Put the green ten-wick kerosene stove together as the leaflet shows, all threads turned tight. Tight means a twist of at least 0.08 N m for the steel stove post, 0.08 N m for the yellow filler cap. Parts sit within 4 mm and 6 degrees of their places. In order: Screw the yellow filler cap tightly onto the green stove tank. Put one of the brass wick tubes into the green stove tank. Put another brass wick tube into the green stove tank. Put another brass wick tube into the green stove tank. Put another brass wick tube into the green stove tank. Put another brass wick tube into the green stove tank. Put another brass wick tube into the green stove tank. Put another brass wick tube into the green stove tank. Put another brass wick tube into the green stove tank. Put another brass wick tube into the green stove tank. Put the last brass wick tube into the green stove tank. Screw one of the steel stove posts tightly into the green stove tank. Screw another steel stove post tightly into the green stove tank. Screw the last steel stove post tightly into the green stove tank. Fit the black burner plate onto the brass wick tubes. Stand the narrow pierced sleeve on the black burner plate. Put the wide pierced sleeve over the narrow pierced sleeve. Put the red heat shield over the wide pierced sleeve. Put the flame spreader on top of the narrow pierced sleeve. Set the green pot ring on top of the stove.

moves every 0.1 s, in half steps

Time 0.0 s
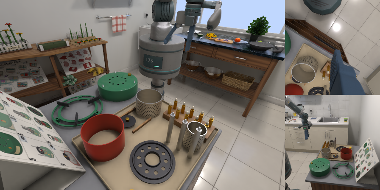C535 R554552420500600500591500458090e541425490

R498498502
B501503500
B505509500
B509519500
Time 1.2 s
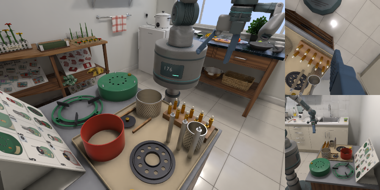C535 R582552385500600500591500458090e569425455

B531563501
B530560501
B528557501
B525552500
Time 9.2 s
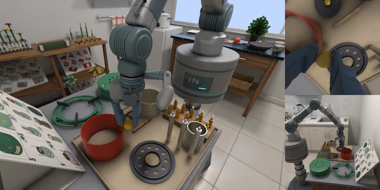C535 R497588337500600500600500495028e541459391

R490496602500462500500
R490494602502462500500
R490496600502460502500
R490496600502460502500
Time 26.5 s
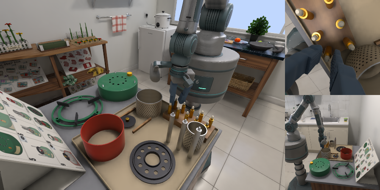C535 R539601379500600500400500494021e553445398

R504522501
R509512502
hold
hold
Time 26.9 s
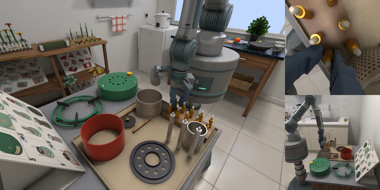C535 R540604379500600500400500494021e551447396

hold
R502498502500500500487
hold
hold
hold
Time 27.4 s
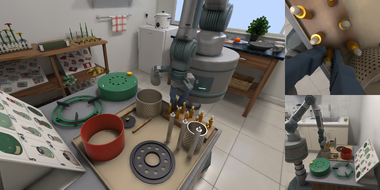C535 R540604379500600500400500494014e551447396

hold
hold
R500490500
R500474500
R502446502
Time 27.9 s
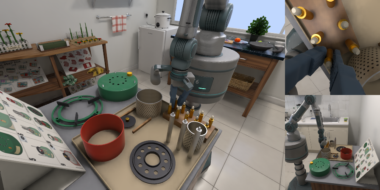C535 R540603379500600500400500494014e552446397

R502416502
R497398505
R486394511
R466414525
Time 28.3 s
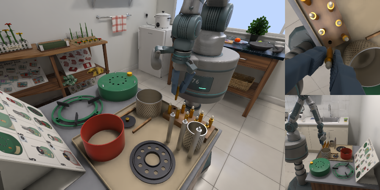C535 R539584380500600499400500494014e562433412

R437444543
R418476557
R409496563
R409508565
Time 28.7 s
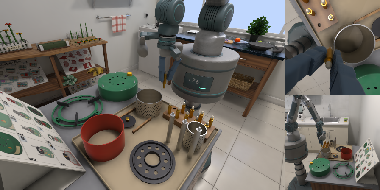C535 R526576388501600499400501494014e558430422

R411512565
R411512563
R409512563
R409512565
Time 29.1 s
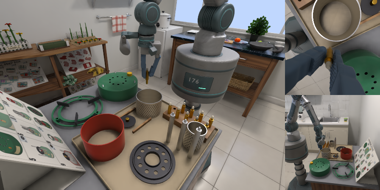C535 R505579402501600499400501494014e547433427

R411512565
R411512563
R411512563
R411512565
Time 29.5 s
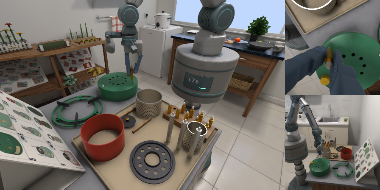C535 R486582415501600499400501494014e535439433

R411512565
R411512563
R413512562
R425510554
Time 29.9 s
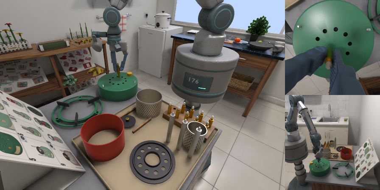C535 R467584428501600499400501494014e525446440

R447508539
R470504522
R490500510
hold
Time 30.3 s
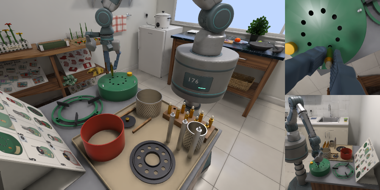C535 R459586433501600500400501494014e520449443

hold
hold
R500506502
R502516502
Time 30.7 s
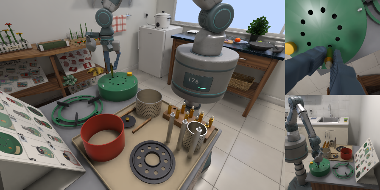C535 R459586433500600500400500494014e520450443

R502524502
R504524501
R502526502
R502528502
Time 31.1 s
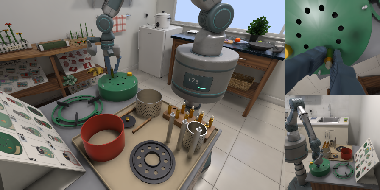C535 R459593433500600500400500494014e517453442

R502520502
hold
hold
R502500502500500500510
R502500502500500500508
